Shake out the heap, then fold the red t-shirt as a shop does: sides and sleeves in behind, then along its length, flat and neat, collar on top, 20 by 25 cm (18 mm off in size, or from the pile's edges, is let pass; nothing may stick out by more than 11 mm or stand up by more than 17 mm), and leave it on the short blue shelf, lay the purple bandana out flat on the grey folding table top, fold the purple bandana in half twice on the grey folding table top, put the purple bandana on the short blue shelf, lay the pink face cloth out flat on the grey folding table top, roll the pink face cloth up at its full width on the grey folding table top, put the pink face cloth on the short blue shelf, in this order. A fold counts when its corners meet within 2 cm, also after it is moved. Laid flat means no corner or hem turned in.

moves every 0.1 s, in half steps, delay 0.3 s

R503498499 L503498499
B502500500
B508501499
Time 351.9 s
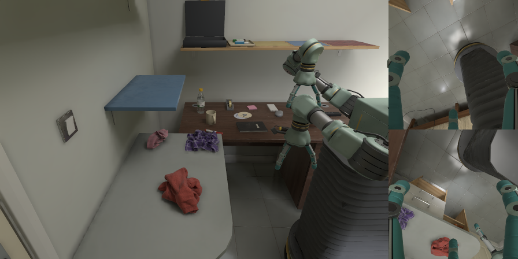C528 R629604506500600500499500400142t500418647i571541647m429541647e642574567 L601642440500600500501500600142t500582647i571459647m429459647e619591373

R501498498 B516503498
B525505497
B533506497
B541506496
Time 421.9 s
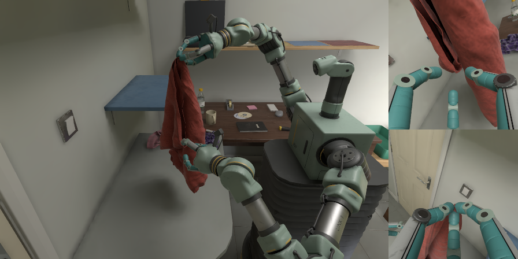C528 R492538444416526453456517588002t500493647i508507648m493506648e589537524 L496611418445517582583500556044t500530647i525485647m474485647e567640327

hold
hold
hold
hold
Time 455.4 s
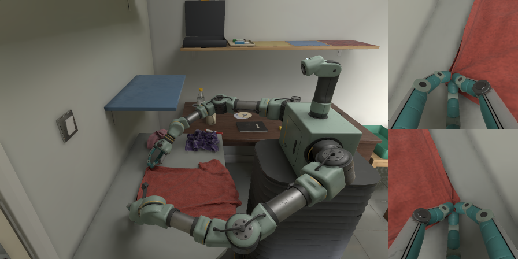C528 R442684491444567451435500576001t500492648i507506648m493505648e537622546 L437684415453567558577500563000t500505648i510494649m494497649e532643358

L512490500
hold
hold
R498504499
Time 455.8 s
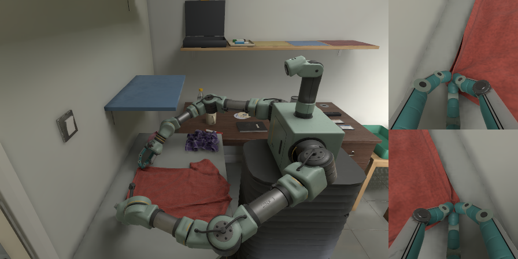C528 R432684492444567451434500576001t500492648i507506648m493505648e528621548 L427684415453567558577500563000t500505648i510494649m494497649e523643357

hold
hold
hold
hold
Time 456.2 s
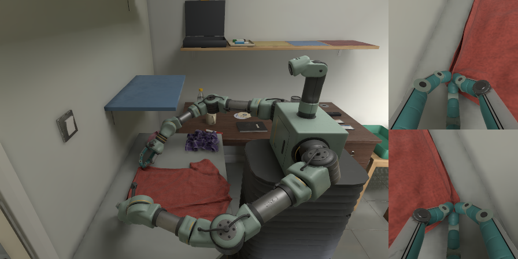C528 R433683491444567451434500576001t500492648i507506648m493505648e528622547 L428683415453567558577500563000t500505648i510494649m494497649e523643358

hold
hold
hold
hold
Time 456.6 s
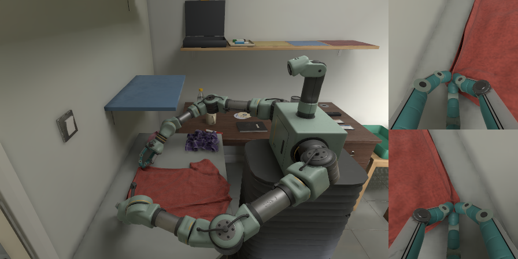C528 R433683492444567451435500576001t500492648i507506648m493505648e528622548 L428683415453567558577500563000t500505648i510494649m494497649e523643357

R500498500500502500500 L500500500498498499500
R496502498501504498500 L494502499496496498500
R488508498504508497500 L488508498494492494500
R482514495506512494500 L481512497492488493500
R478516495506514494500 L480516496492486493500
